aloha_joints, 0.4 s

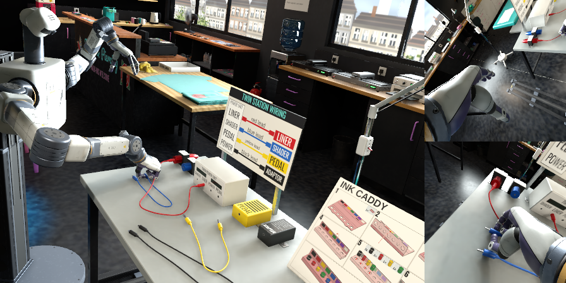R joints 79 47 -97 107 71 -39 35, 524 -80 -4, -15 21 -97, 81 59 0, 2, tips 18 33 106, 19 57 108, 7 43 74, -10 40 66, -21 39 59. L joints 97 98 -40 135 107 -101 41, 300 360 322, 0 0 -100, -100 0 0, 96, tips 15 12 123, 21 -106 124, 4 -106 125, -13 -107 122, -28 -104 102. Torso joints 681. Base. Camera 805 -1513 726, -2 94 -35, 99 6 11
[1.685, 1.705, -0.700, 2.355, 1.865, -1.762, 0.708, 1.00, 0.015, 0.012, 0.123, 0.021, -0.106, 0.124, 0.004, -0.106, 0.125, -0.013, -0.107, 0.122, -0.028, -0.104, 0.102, 1.372, 0.815, -1.687, 1.863, 1.234, -0.680, 0.606, 0.02, 0.018, 0.033, 0.106, 0.019, 0.057, 0.108, 0.007, 0.043, 0.074, -0.010, 0.040, 0.066, -0.021, 0.039, 0.059, 0.681, 0.000, 0.000, 0.000]

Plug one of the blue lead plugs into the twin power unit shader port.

[1.685, 1.705, -0.700, 2.354, 1.865, -1.762, 0.708, 1.00, 0.015, 0.012, 0.123, 0.021, -0.106, 0.124, 0.004, -0.106, 0.125, -0.013, -0.107, 0.122, -0.028, -0.104, 0.102, 1.371, 0.815, -1.688, 1.862, 1.234, -0.679, 0.606, 0.00, 0.019, 0.044, 0.102, 0.021, 0.047, 0.103, 0.007, 0.043, 0.070, -0.010, 0.040, 0.061, -0.020, 0.039, 0.056, 0.681, 0.000, 0.000, 0.000]
